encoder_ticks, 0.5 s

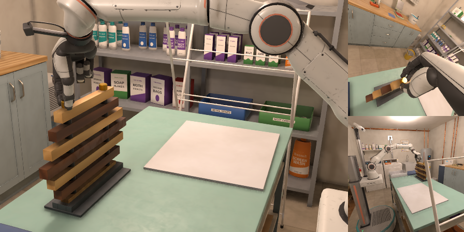R joints -9 43 49 -55 81 41, 844 30 313, 1 2 -100, 67 -74 0, 15, tips 21 48 176, 34 85 178, 9 84 177, -14 61 80, -31 60 72. Torso joints 575. Base. Camera 220 930 664, 32 -88 -34, -94 -35 2
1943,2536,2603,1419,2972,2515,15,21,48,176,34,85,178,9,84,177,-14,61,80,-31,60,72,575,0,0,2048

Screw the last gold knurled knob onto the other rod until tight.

1932,2583,2523,1361,3075,2527,1,23,57,174,33,80,177,9,81,176,-14,62,79,-31,60,72,575,0,0,2048
